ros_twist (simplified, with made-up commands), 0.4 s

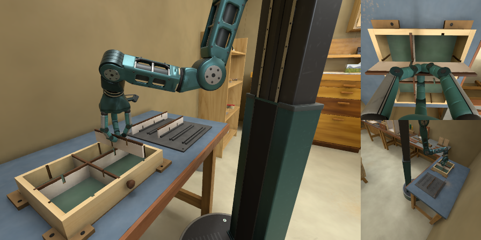R 447 -66 936, 3 1 -100, -28 96 0, 0, tips 0 -6 151, 5 3 151, -12 7 152. Base. Camera 357 485 1174, -22 -92 -33, -97 23 -1

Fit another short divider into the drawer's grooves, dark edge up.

twist: {linear: {x: 0.001, y: 0.000, z: -0.025}, angular: {x: -0.02, y: -0.03, z: 0.00}}
gripper: {position: 0.027}
thumb: {thumb_x: 0.000, thumb_y: 0.000, thumb_z: 0.000}
index: {index_x: 0.000, index_y: 0.000, index_z: 0.000}
middle: {middle_x: 0.000, middle_y: 0.000, middle_z: 0.000}
cmd_vel: {linear: {x: 0.000, y: 0.000}, angular: {z: 0.000}}
